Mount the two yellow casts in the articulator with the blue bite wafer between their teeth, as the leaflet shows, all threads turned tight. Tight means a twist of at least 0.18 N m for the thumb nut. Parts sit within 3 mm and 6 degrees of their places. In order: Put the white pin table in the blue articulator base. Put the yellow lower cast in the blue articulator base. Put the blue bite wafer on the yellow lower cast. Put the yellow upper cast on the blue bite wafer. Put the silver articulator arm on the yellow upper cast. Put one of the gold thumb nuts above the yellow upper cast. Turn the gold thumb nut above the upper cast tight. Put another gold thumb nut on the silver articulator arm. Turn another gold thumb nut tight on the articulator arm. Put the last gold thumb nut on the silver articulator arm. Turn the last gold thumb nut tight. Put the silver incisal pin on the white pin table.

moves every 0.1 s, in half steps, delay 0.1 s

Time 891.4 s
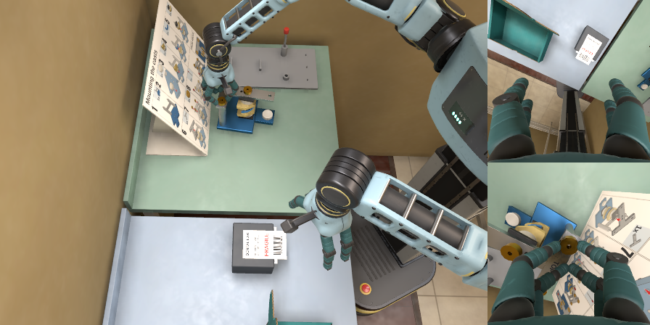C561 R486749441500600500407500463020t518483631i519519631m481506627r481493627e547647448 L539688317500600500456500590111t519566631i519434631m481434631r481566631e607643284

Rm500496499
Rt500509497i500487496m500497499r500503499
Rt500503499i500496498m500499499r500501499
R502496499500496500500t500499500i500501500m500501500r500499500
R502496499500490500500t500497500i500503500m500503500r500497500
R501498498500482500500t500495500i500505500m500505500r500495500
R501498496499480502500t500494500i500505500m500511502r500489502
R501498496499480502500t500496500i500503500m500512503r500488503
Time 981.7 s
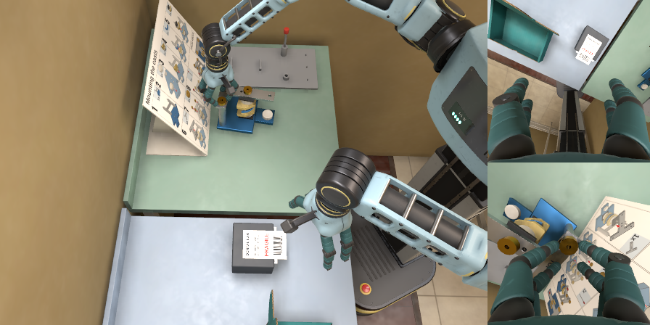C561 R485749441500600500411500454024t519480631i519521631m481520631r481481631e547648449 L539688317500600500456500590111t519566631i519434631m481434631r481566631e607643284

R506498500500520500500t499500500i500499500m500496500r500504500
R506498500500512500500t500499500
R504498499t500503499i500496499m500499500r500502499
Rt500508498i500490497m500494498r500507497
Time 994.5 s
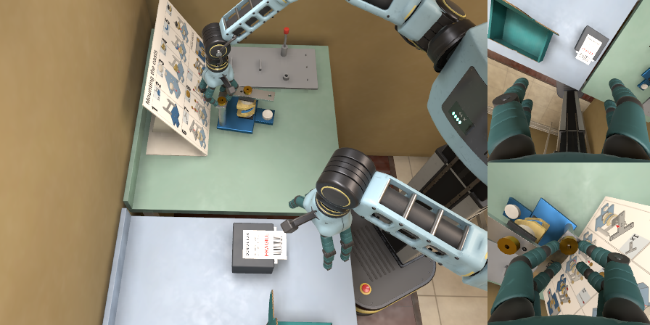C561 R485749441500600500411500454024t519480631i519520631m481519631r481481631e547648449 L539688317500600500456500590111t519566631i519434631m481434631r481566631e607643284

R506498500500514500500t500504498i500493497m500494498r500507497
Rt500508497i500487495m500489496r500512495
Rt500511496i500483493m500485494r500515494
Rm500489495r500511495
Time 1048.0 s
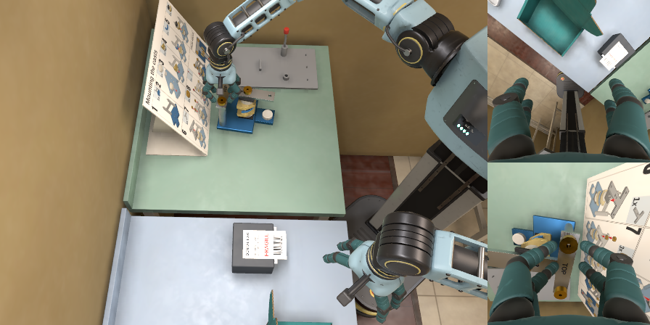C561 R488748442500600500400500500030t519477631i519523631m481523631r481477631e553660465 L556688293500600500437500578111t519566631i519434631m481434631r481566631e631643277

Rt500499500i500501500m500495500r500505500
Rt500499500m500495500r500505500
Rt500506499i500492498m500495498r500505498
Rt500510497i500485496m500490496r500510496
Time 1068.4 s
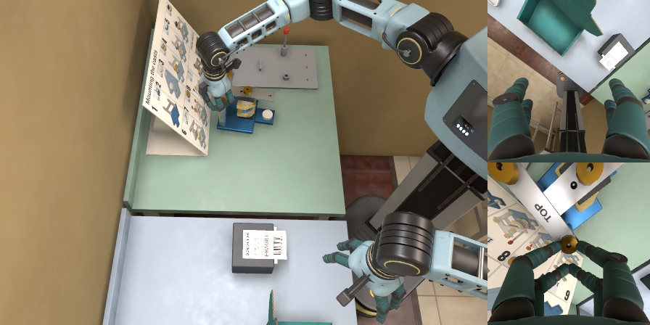C561 R484749434501600500565499424018t518483630i519518631m481505626r481495626e553676464 L556688293500600500437500578111t519566631i519434631m481434631r481566631e631643277

R505496506501536502500
R505496506502536501500
R504496507500536500500
R504496507500538500500
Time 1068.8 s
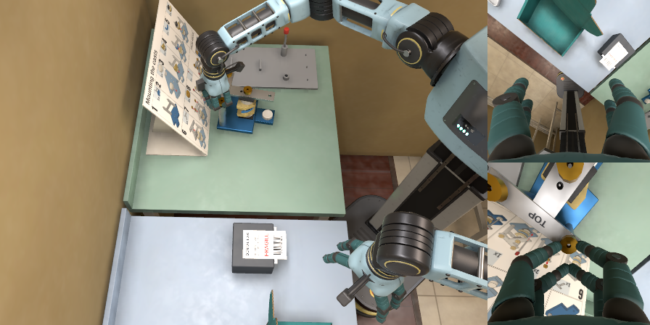C561 R483749435500600500546500411018t518483630i519518631m481505626r481495626e553676464 L556688293500600500437500578111t519566631i519434631m481434631r481566631e631643277

R505496506500538500500
R505496506500538500500e501516496
R505496506500536500500
R506496506500536500500
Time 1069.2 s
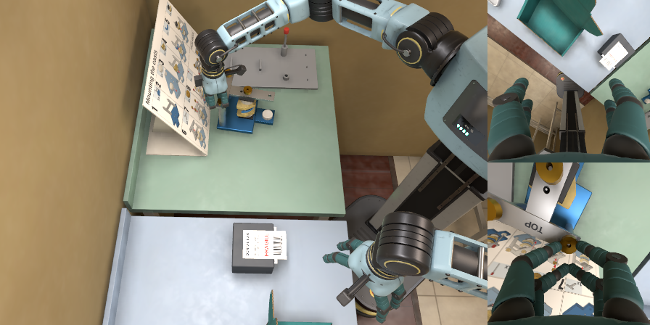C561 R483749436500600500527500404018t518483630i519518631m481505626r481495626e553677464 L556688293500600500437500578111t519566631i519434631m481434631r481566631e631643277

R506496506500536500500
R506496506502538501500
R506496506502538501500
R506496506500538500500
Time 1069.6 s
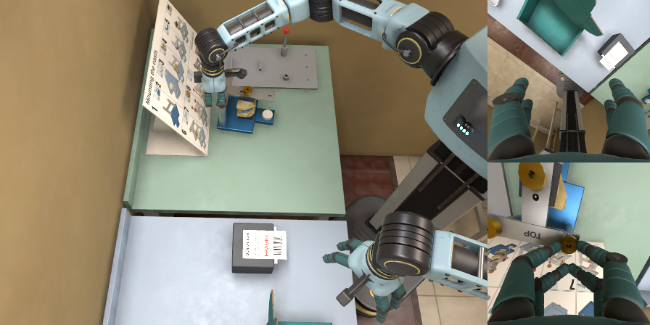C561 R483749437500600500505500400018t518483630i519518631m481505626r481495626e553677464 L556688293500600500437500578111t519566631i519434631m481434631r481566631e631643277

R506496506500536500500
R508496507500536500500
R508496507500536500500
R508496507500538500500
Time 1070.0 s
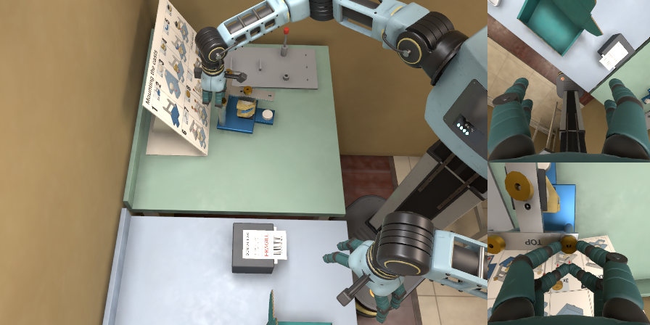C561 R483749438500600500480500402018t518483630i519518631m481505626r481495626e553676464 L556688293500600500437500578111t519566631i519434631m481434631r481566631e631643277

R508496507500538500500
R509496505500538500500
R509496505500536500500
R509496505500536500500
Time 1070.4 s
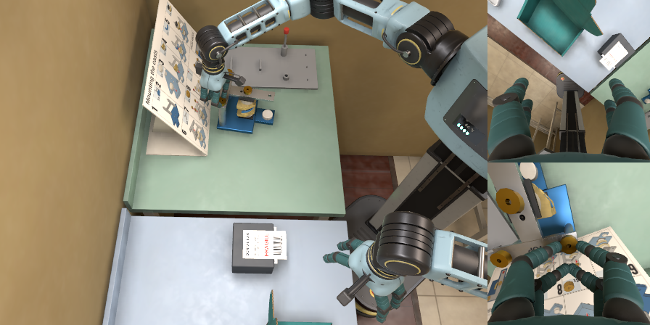C561 R483749439500600500458500409018t518483630i519518631m481505626r481495626e554675465 L556688293500600500437500578111t519566631i519434631m481434631r481566631e631643277

R509496505502538501500
R509496505502538501500
R509496505499536502500
R510496503499528502500
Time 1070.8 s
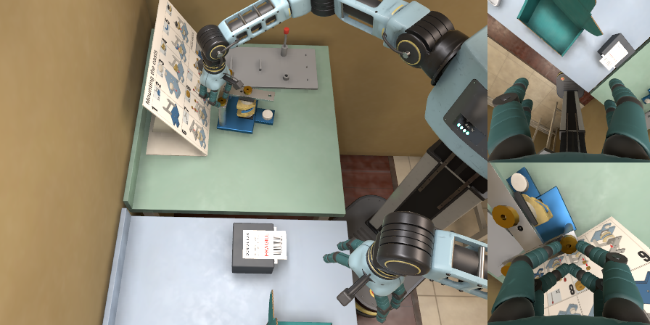C561 R484749440500600500441500419018t518483630i519517631m481505626r481495626e554674465 L556688293500600500437500578111t519566631i519434631m481434631r481566631e631643277

R508496502500520500500
hold
R506496500
hold
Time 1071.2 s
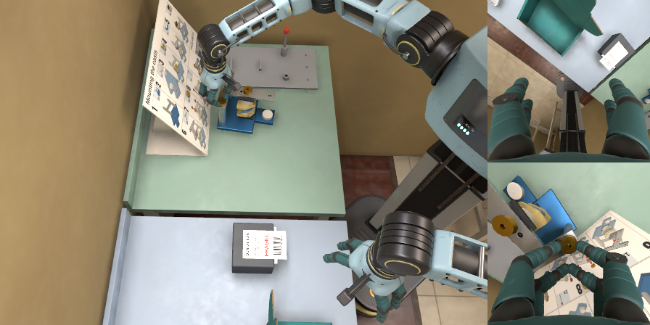C561 R484749440500600500432500426018t518483630i519517631m481505626r481495626e554672465 L556688293500600500437500578111t519566631i519434631m481434631r481566631e631643277

hold
Rt500520491i500470484m500482489r500518489
R506496500500498500500t500507498i500489496m500494497r500506497
R506496500500496500500t500499500i500501500m500501500r500499500
R506496500500496500500t500497500i500503500m500503500r500497500
R504496499500492500500t500496500i500505500m500505500r500495500
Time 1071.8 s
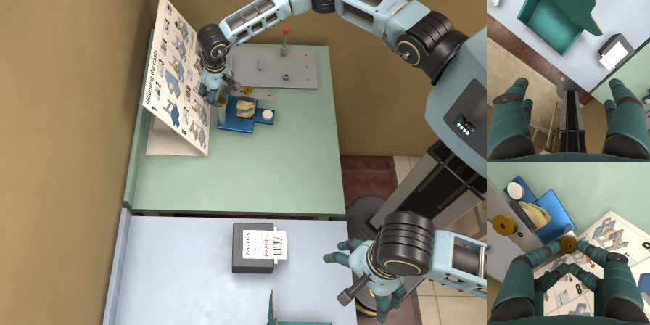C561 R484749440500600500433500425023t518480631i519520631m481507627r481493627e554672465 L556688293500600500437500578111t519566631i519434631m481434631r481566631e631643277

R504496499499484502500t501494500i500506500m500512502r500489502
R501498496499458502500i500504500m500513503r500487503
R500498492500430500500t500499500i500502500m500512503r500488503
R498498485500398500500t500501500m500508503r500492503
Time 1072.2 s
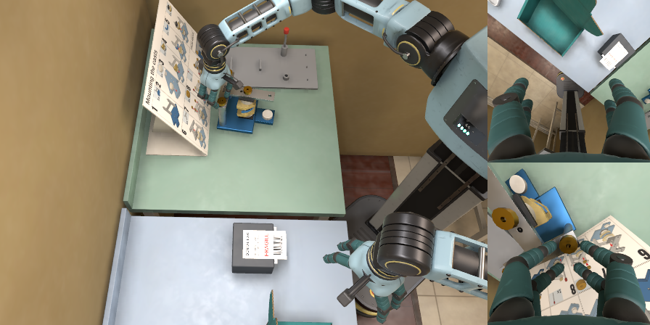C561 R484749440500600500445500416033t519475631i519524631m481517629r481483629e554672465 L556688293500600500437500578111t519566631i519434631m481434631r481566631e631643277

R500496479500376500500r500495502
R503498476500362500500m500503501
R507498477500358500500
R513498479499356502500
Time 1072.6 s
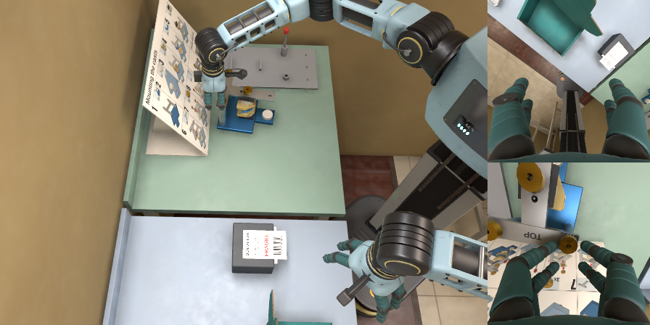C561 R483749436501600500526500403031t518476631i519524631m481523631r481477631e553677463 L556688293500600500437500578111t519566631i519434631m481434631r481566631e631643277

R518496481499356502500
R522496484499356502500
R524498489500356500500
R527498494500356500500
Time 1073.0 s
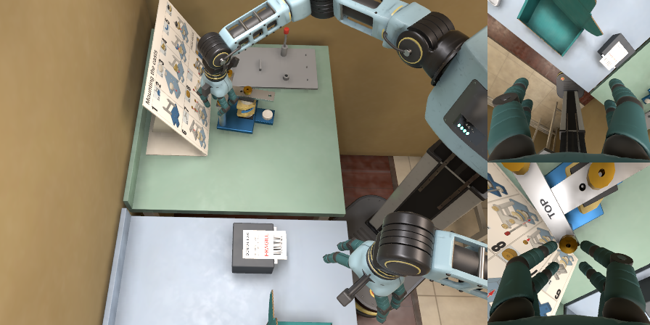C561 R485748433500600500585500448031t518476631i519524631m481524631r481477631e553675464 L556688293500600500437500578111t519566631i519434631m481434631r481566631e631643277

R530498499500356500500
R529498502500356500500
R527496506500358500500
R524496511500368500500
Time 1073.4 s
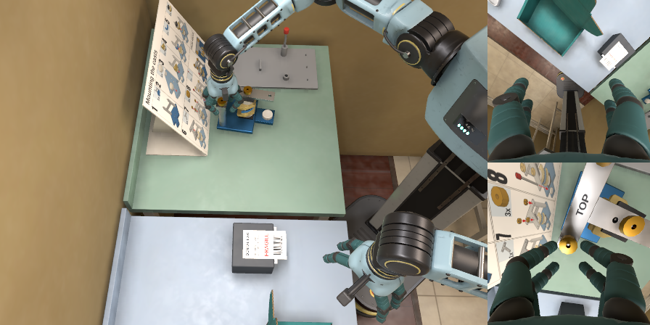C561 R490749433500600500591500541031t518476631i519524631m481524631r481477631e552663465 L556688293500600500437500578111t519566631i519434631m481434631r481566631e631643277

R519496514500388500500
R514496510498426499500
R508498507500462500500
R506498502
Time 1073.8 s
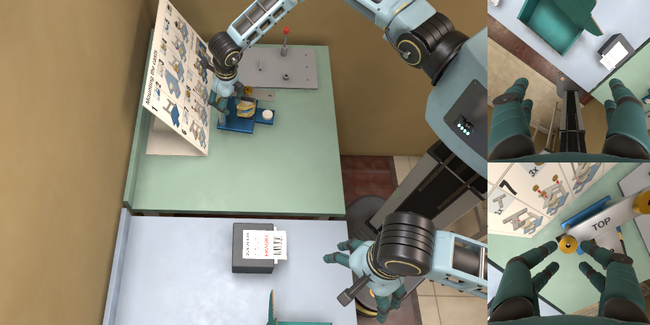C561 R492749434500600500559500581031t518476631i519524631m481524631r481477631e553657464 L556688293500600500437500578111t519566631i519434631m481434631r481566631e631643277

R504498501500498500500
hold
hold
hold
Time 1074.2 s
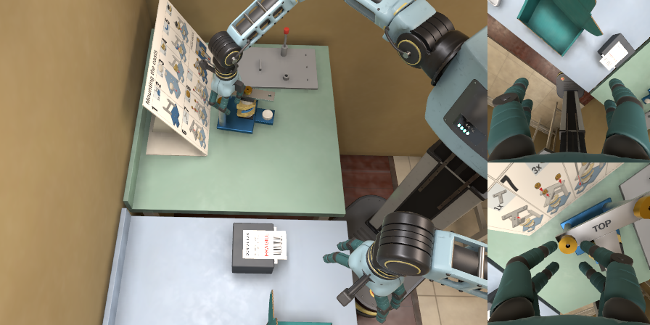C561 R492749434500600500558500582031t518476631i519524631m481524631r481477631e553657464 L556688293500600500437500578111t519566631i519434631m481434631r481566631e631643277

R504496499500502500500t500511500i500489500m500489500r500510500
R502498499500504500500t500506499i500491498m500491498r500510498
R502498499499506502500t500503500i500496500m500496500r500504500
R504498501499506502500t500498500m500495500r500505500
R504498501500508500500t500510497i500486495m500488496r500512496
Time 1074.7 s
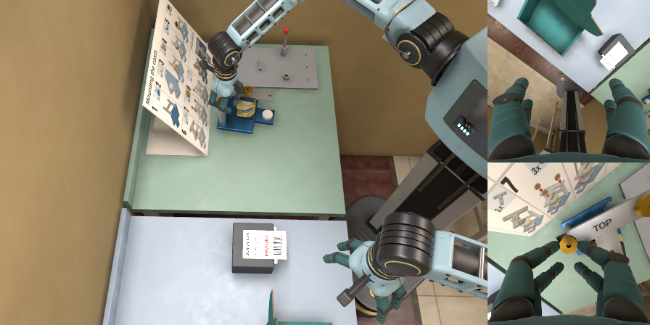C561 R491749434500600500560500580024t518480631i519520631m481517631r481484631e553657464 L556688293500600500437500578111t519566631i519434631m481434631r481566631e631643277

R504498499500510500500t500521492i500471487m500474487r500526487
R502498499500512500500t500528486i500462478m500467478r500533478
R502498499500516500500m500475483r500525482
R502496499500520500500t500526487i500463478m500476484
